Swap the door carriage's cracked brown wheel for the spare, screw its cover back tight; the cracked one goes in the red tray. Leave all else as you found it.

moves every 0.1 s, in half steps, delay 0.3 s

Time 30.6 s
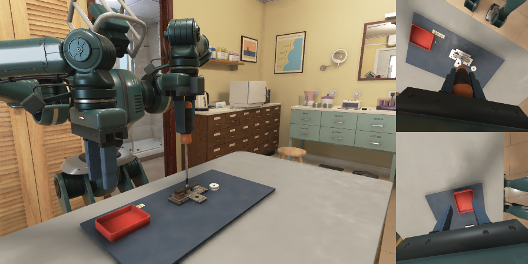C510 R457541348500600500427500568046e383491359 L492527389500600500550500587029e500471464

L503500498500616500500
L502500499502616499500
L502502499502616499500
L500500497500616500500
L500500497500616500500
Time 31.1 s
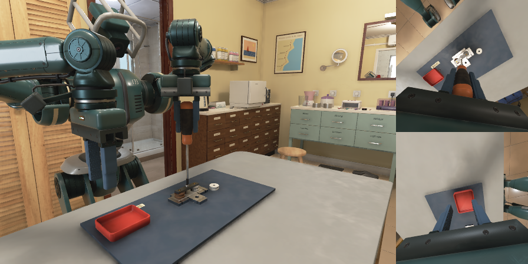C510 R457541348500600500427500568046e383491359 L493527389500600500600500495029e503475463

L500500497502616499500
L500502497502616499500
L498502497500618500500
L496500498500618500500
L497500500502616499500
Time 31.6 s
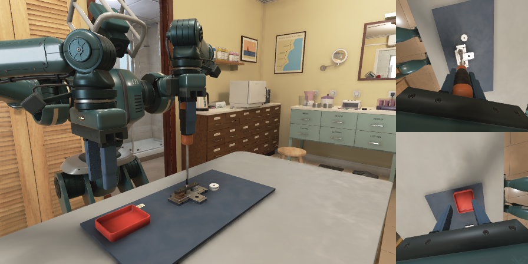C510 R457542348500600500427500568046e383491359 L493527388500600500541500409029e504480462

L497502500502608499500e497500500
L499508498500568500500
L500512500500516500500
L500512500500454500500
L503510500500404500500
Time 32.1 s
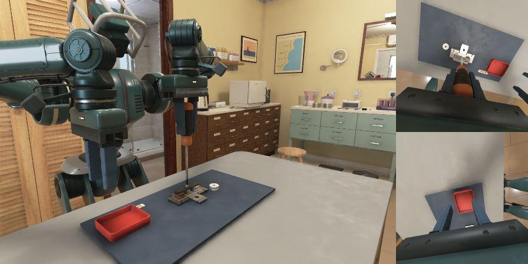C510 R457542348500600500427500568046e383491359 L493528388500600500437500422029e504482461

L503510500501384502500
L504510502500380503500
L502510503498378501500
L501510502500378500500
L501510502501380502500
